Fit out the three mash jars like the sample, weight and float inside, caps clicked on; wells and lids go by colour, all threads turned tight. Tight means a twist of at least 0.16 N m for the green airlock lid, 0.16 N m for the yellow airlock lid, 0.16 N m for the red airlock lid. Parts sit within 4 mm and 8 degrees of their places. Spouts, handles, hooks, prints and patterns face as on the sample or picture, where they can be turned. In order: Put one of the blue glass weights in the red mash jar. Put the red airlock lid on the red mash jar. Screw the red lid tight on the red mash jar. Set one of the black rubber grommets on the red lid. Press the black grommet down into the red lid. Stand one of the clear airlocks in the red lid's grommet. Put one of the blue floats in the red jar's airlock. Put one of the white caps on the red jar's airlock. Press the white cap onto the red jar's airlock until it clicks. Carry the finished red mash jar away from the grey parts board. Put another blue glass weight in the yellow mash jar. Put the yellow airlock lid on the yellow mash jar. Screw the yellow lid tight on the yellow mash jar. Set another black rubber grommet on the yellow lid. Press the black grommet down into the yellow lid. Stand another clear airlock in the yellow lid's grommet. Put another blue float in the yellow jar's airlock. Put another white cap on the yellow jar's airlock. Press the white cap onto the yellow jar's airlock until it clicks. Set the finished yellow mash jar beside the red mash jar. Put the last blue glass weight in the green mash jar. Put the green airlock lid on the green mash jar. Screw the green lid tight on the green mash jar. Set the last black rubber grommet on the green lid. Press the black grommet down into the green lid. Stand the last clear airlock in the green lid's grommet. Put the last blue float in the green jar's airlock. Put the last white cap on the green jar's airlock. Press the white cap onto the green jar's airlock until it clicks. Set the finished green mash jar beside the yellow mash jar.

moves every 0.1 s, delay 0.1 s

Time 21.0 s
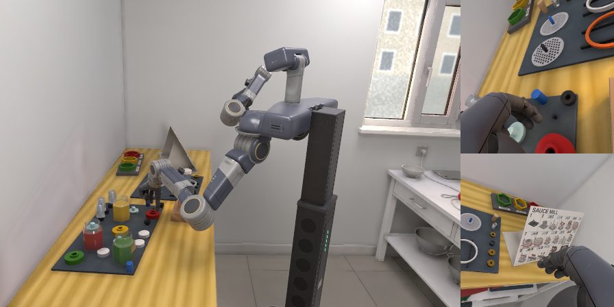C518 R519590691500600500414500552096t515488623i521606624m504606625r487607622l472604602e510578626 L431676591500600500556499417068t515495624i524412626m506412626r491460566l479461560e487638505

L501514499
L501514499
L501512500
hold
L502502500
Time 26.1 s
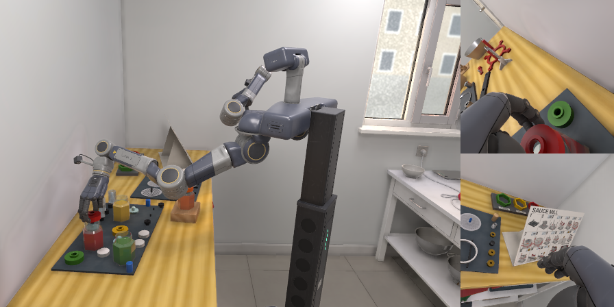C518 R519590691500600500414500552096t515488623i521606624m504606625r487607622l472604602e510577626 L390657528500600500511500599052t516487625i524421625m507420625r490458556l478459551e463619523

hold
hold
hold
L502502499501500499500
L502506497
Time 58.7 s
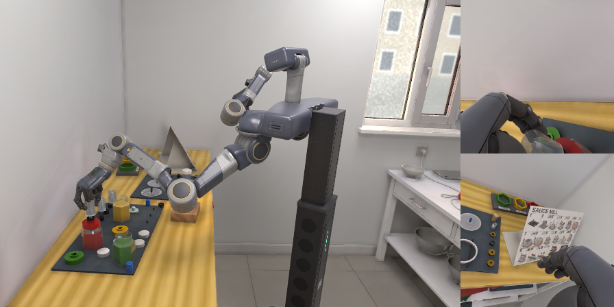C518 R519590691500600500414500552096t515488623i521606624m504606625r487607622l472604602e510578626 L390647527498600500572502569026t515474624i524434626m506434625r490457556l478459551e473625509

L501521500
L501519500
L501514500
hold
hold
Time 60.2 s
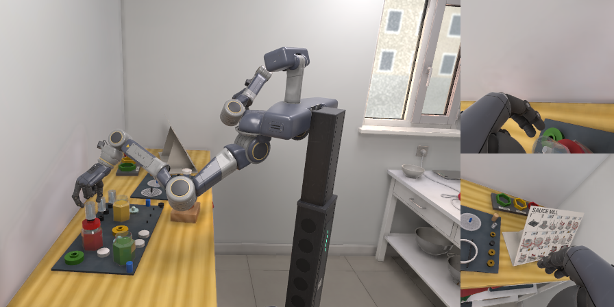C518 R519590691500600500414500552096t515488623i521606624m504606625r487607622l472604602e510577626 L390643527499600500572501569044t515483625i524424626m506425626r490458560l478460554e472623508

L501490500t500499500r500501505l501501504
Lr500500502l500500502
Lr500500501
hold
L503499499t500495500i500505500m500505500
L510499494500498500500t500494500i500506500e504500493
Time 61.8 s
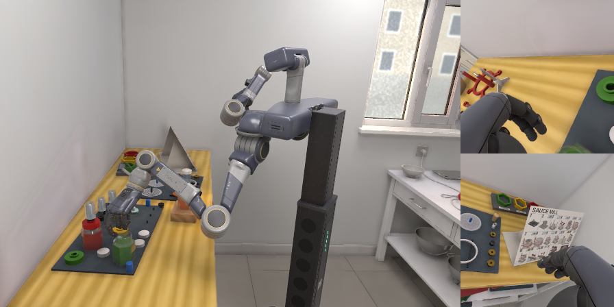C518 R519590691500600500414500552096t515488623i521606624m504606625r487607622l472604602e510578626 L425657501500600500553500585030t515475624i524431626m506431626r490460566l478461559e501640496

L523539484500492499500e531521511
L513533491500494499500
L505523497500496500500
L502512500
hold
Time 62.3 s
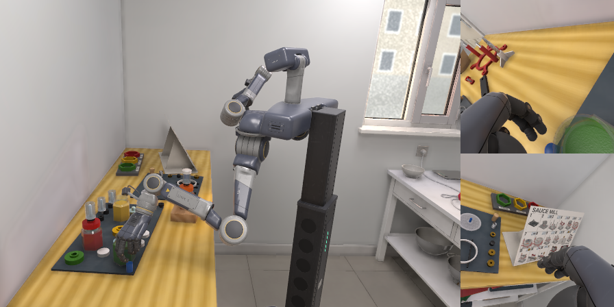C518 R519590691500600500414500552096t515488623i521606624m504606625r487607622l472604602e510578626 L432674495500600501544500590030t515475624i524431626m506431626r490460566l478461559e516650501

hold
hold
L501504499
L500511499e502506508
L501513499e503509511
L501511500e503508511
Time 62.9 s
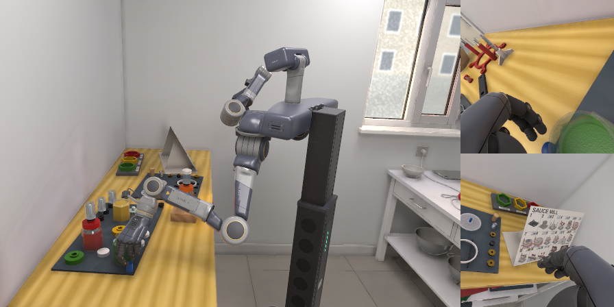C518 R519590691500600500414500552096t515488623i521606624m504606625r487607622l472604602e510578626 L432677494500600500543500590030t515475624i524431626m506431626r490460566l478461559e517652503

L501506500
hold
hold
hold
Lt500495500i500506500m500505500
Le499503504
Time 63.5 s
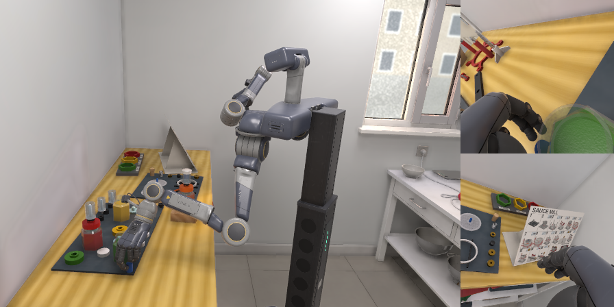C518 R519590691500600500414500552096t515488623i521606624m504606625r487607622l472604602e510578626 L432680495500600500544500590030t515475624i524431626m506431626r490460566l478461559e518654506

L502499500i500507500m500506500
Lt500496500i500507500m500506500
Li500507500m500506500
Lt500501500i500507499m500506499
Lt500497499i499503499m500502499
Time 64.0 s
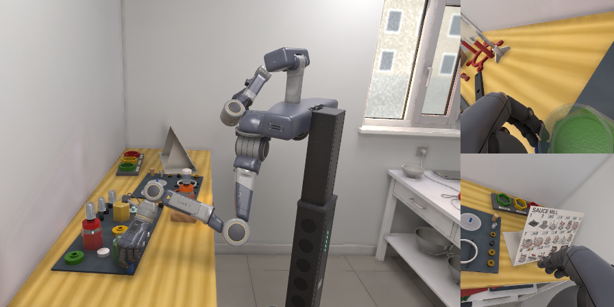C518 R519590691500600500414500552096t515488623i521606624m504606625r487607622l472604602e510578626 L432680494500600500544500590016t515471625i524441626m506440626r490460566l478461559e518655507

Lt501490497i499503498m500502498r500500498l501500499
Lt502484496i499504498m500503498r500500497l501500497
Li499505498m500505498r500500497
L501493500t501487497i498507498r500500497l501500497e497500503
L501483500500501500500t501488497r500500497e494501504
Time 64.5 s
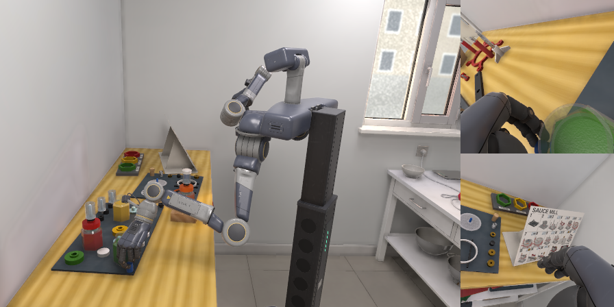C518 R519590691500600500414500552096t515488623i521606624m504606625r487607622l472604602e510578626 L432680494500600500544500590013t515469624i524441626m506440625r490460563l479461556e518655507

L500470502499504500500m499507497r500500497l500500498e489499502
L499458503499508500500r500500497l500500498
L492452508500510500500
L483452514500511500500r500499498l500499498
L475456521500511500500e461471484
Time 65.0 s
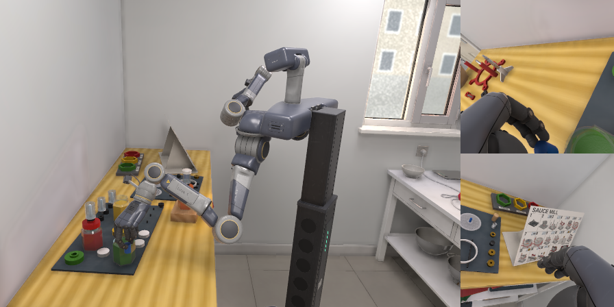C518 R519590691500600500414500552096t515488623i521606624m504606625r487607622l472604602e510578626 L429660497500600500554500584013t515469624i524442626m505440625r490460559l479461553e511652505

L471460525500510500500e459467486
L469462527500510500500r499499498l500499499e459467492
L468463527500510500500e460469500
L467467528500511500500e462470506
L465472530500511501500t500488496r500498499e465472511
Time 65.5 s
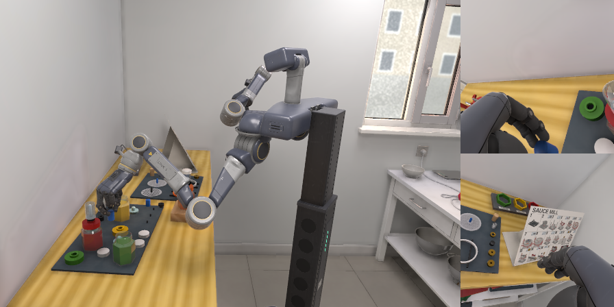C518 R518590691500600500414500551096t515488623i521606624m504606625r487607622l472604602e510578626 L412640510501600499570500572013t515469624i524442626m505440625r490458556l478459551e489635499

L463480531501510501500e468476515
L463490531501510501500e473481518
L468499527500509501500e480487517
L477503520500506501500
L488504511500503501500
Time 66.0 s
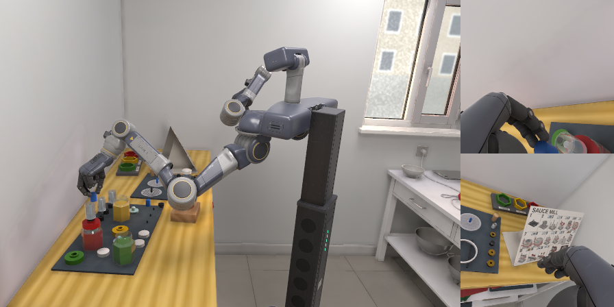C518 R518590691500600500414500552096t515488623i521606624m504606625r487607622l472604602e510578626 L392634526501600500581500558013t515469624i524442626m505440625r490457556l478459551e473623507

L497502504
L501500500
hold
hold
hold
L500504500
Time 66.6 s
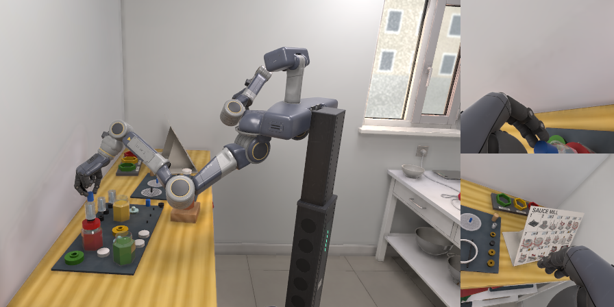C518 R519590691500600500414500552096t515488623i521606624m504606625r487607622l472604602e510578626 L390634527500600500582500557013t515469624i524442626m505440625r490457556l478459551e472622509

L499508499
L500510499
L501510500
L502511500
L502509500
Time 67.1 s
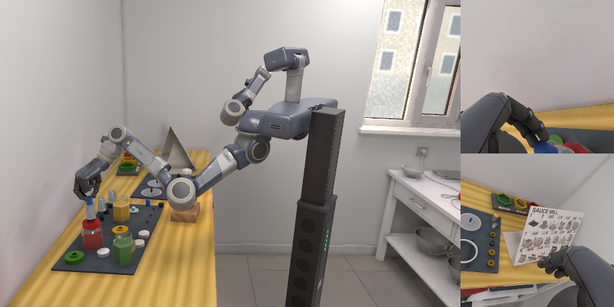C518 R519590691500600500414500552096t515488623i521606624m504606625r487607622l472604602e510578626 L389639527500600500582500557013t515469624i524442626m505440625r490457556l478459551e473625509

L501505501
L501501501
hold
hold
Lt501494499i500503499m500503499
L502498500t501500500i500501500m500501500
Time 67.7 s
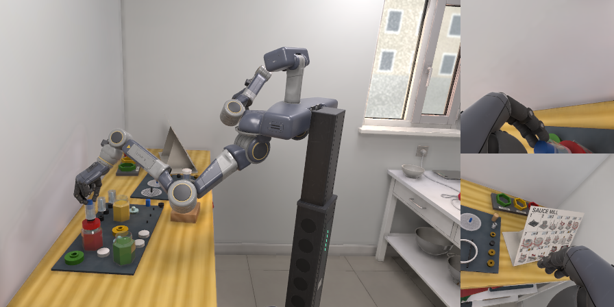C518 R519590691500600500414500552096t515488623i521606624m504606625r487607622l472604602e510578626 L389642527500600500582500557013t515469624i524442626m505440625r490457556l478459551e474626509

Lt500501500i500498500m500498500
Lt500502500i499497500m500497500
Lt500503500i499496500m500496500
Lt500503500i500497500m500497500
Lt500501500i500495500m500497500r500501502l500501502
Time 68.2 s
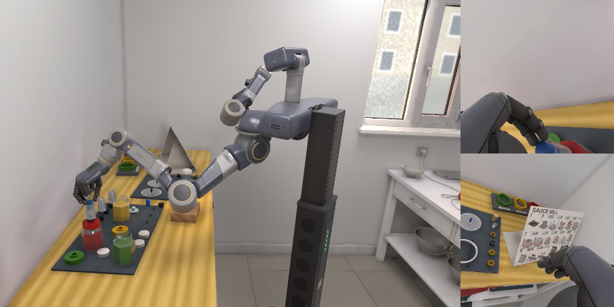C518 R519590691500600500414500552096t515488623i521606624m504606625r487607622l472604602e510578626 L389642527500600500582500557020t515472624i523439626m506437626r490457556l478459551e474626509

Lr500502506l501502505
Lt500499500m501499500r500501504l500501504
Lr500503504
Lr500502504l500500502
hold
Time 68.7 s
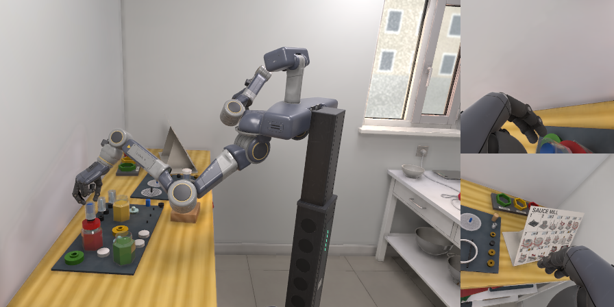C518 R519590691500600500414500552096t515488623i521606624m504606625r487607622l472604602e510578626 L389642527500600500582500557024t515473624i523434626m506434626r490459561l478460555e474626509

L502495501r500500502
L502489501r500500502l501500502
L501488500
Lr500499501
Ll500500501
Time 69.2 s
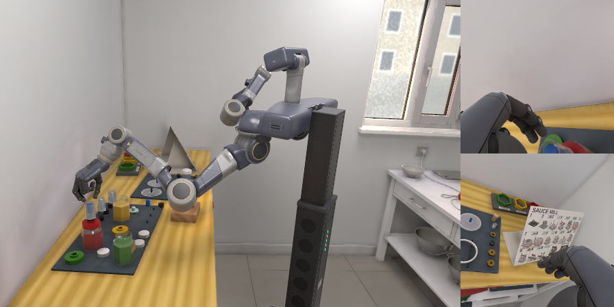C518 R519590691500600500414500552096t515488623i521606624m504606625r487607622l472604602e510578626 L389639527500600500582500557024t515473624i523434626m506434626r490461565l479461558e473625509

hold
hold
L509499495t500508500i501492500m500492500
L517501489t500513500i501487500m500487500
L523510483e519514485
L526521480
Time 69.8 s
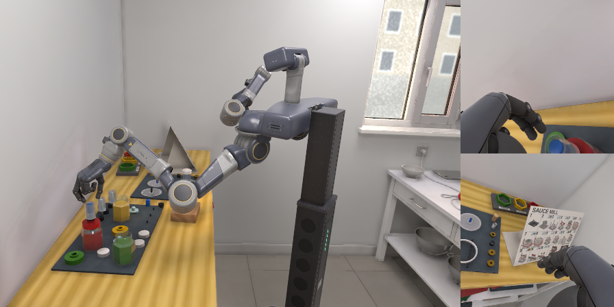C518 R518590691500600500414500552096t515488623i521606624m504606625r487607622l472604602e510578626 L392639525500600500582500557039t515480624i524426626m507427626r490460566l478461559e475627507

L522533484
L514543490500501500500
L509548495e525525503
L507548496e522521504
L505546497e519519506
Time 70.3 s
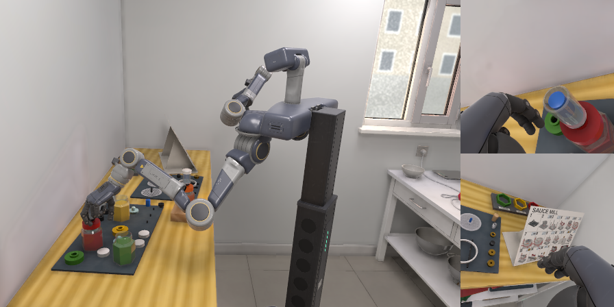C518 R519590691500600500414500552096t515488623i521606624m504606625r487607622l472604602e510578626 L402658517500600500583500556050t515486624i524421626m507421626r490460566l478461559e490640504

L505542498500500500500
L504531498
L503520499
L502509500
hold
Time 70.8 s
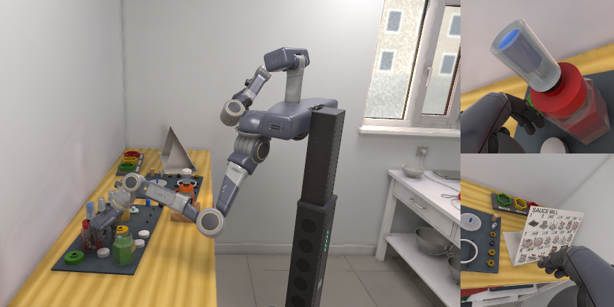C518 R519590691500600500414500552096t515488623i521606624m504606625r487607622l472604602e510578626 L403678516500600500583500556050t515486624i524421626m507421626r490460566l478461559e498648507

hold
L501505500
L501511500
L501514500
L501512500
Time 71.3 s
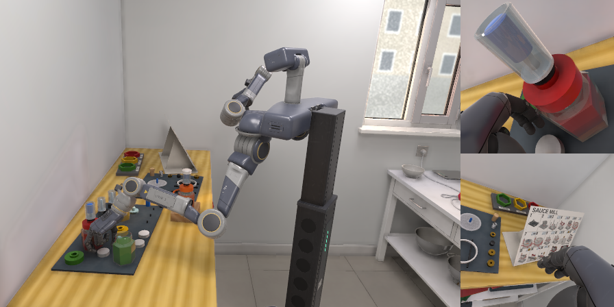C518 R519590691500600500414500552096t515488623i521606624m504606625r487607622l472604602e510578626 L403681516500600500583500556050t515486624i524421626m507421626r490460566l478461559e499649508

L501507500
hold
hold
hold
Lt500494500i500506500m500505500
hold
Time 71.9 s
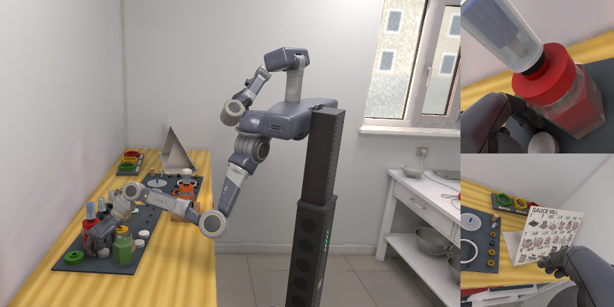C518 R519590691500600500414500552096t515488623i521606624m504606625r487607622l472604602e510578626 L403685516500600500583500556050t515485624i524421626m507421626r490460566l478461559e500650509

Lt500495500i500507500m500506500
Lt500496500i500507500m500506500
Lt500496500i500507500m500506500
Lt500499499i499503499m500501499
Lt501490498i499505498m500503498r500500499l501500499
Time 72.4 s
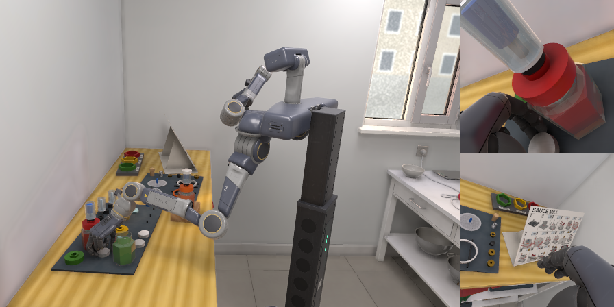C518 R519590691500600500414500552096t515488623i521606624m504606625r487607622l472604602e510578626 L403685516500600500583500556037t515481625i524430626m507429626r490460566l478461559e500650509

Lt502481496i499508497m500506497r500500497l501500497
Lt502477494i499511497m499509497
Lt502478495r500500497l500500497
L502493501m500510497r500500497
L502483501500501500500m500510497l500500498e495493494
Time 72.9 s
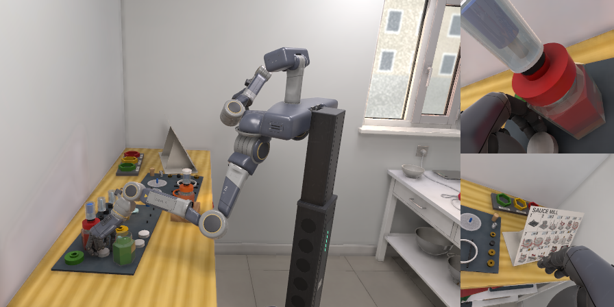C518 R519590691500600500414500552096t515488623i521606624m504606625r487607622l472604602e510578626 L403685516500600500583500556034t515479624i525431625m506429625r490460562l479460556e500650509

L501469500500502500500t501482496i498510498m500508498r500500497l501499498
L501456499500503500500t501486497i498508498m500507498l501499498
L501447501500505500500r500499497l500499498
L500444502500505500500l500500498e481477487
L497444504500505500500t501485497l500499498e477472488
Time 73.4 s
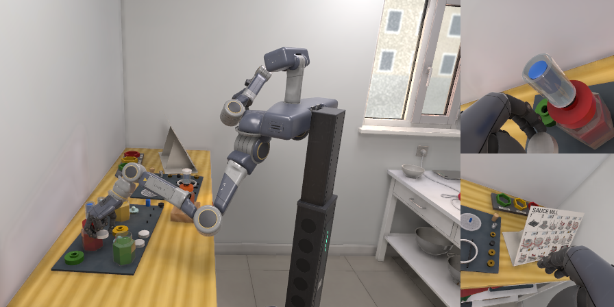C518 R519590691500600500414500552096t515488623i521606624m504606625r487607622l472604602e510578626 L403664516500600500586500551034t515479624i524430625m506429625r490459558l479459552e495645505

L494444507500505500500r499499499l500499499e473470492
L487451513500505500500e470470499
L478463520500505500500e468471507
L475478523500504500500i499508499r500499499e472477512
L480493520500503500500
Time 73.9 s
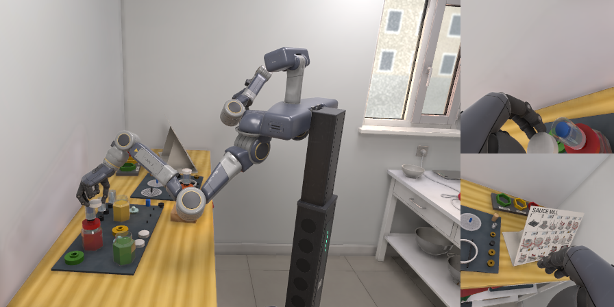C518 R519590691500600500414500552096t515488623i521606624m504606625r487607622l472604602e510578626 L395639523500600500590500543034t515479624i524430625m506429625r490458557l478458551e481629502

L488500512500502500500
hold
L501499500
hold
hold
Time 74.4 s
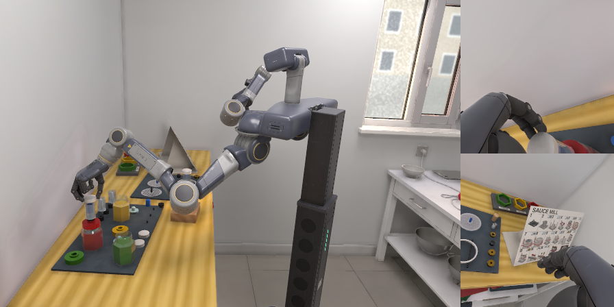C518 R519590691500600500414500552096t515488623i521606624m504606625r487607622l472604602e510578626 L390639527500600500591500541035t515479624i524430626m506429625r490458556l478458551e475625506

L500505501501500501500
L499510501
L501512500
L502510500
L502506500
